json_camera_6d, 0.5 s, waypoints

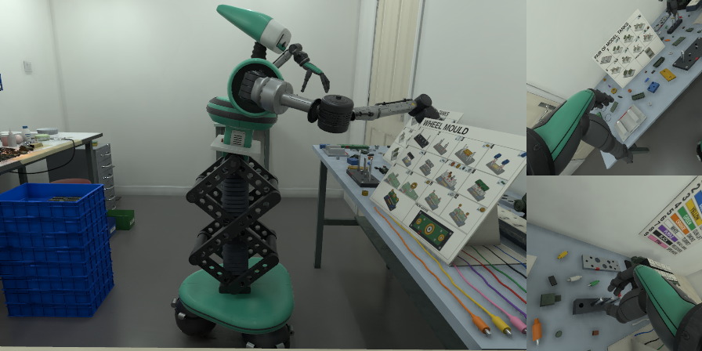R 625 -40 1153, 7 97 22, 87 5 -49, 21, tips 15 29 125, 24 65 126, 7 65 125, -10 40 66, -22 39 59. L 254 -422 1720, -1 97 26, -97 -8 24, 96, tips 15 12 123, 21 -106 124, 4 -106 125, -13 -107 122, -28 -104 102. Base. Camera 1164, 2 -97 -26
{"right": {"position": [0.625, -0.040, 1.153], "rotation": [0.491, -0.226, 0.841, 0.868, 0.049, -0.494], "gripper": 0.021, "thumb": [0.015, 0.029, 0.125], "index": [0.024, 0.065, 0.126], "middle": [0.007, 0.065, 0.125], "ring": [-0.010, 0.040, 0.066], "little": [-0.022, 0.039, 0.059]}, "left": {"position": [0.254, -0.422, 1.720], "rotation": [-0.249, 0.248, -0.936, -0.968, -0.075, 0.238], "gripper": 0.096, "thumb": [0.015, 0.012, 0.123], "index": [0.021, -0.106, 0.124], "middle": [0.004, -0.106, 0.125], "ring": [-0.013, -0.107, 0.122], "little": [-0.028, -0.104, 0.102]}, "base": [0.000, 0.000, 0.000]}

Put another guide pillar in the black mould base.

{"right": {"position": [0.630, -0.005, 1.167], "rotation": [0.491, -0.226, 0.841, 0.868, 0.043, -0.495], "gripper": 0.021, "thumb": [0.015, 0.029, 0.125], "index": [0.024, 0.065, 0.126], "middle": [0.007, 0.065, 0.125], "ring": [-0.010, 0.040, 0.065], "little": [-0.021, 0.039, 0.059]}, "left": {"position": [0.254, -0.422, 1.720], "rotation": [-0.249, 0.247, -0.936, -0.968, -0.075, 0.238], "gripper": 0.096, "thumb": [0.015, 0.012, 0.123], "index": [0.021, -0.106, 0.124], "middle": [0.004, -0.106, 0.125], "ring": [-0.013, -0.107, 0.122], "little": [-0.028, -0.104, 0.102]}, "base": [0.000, 0.000, 0.000]}
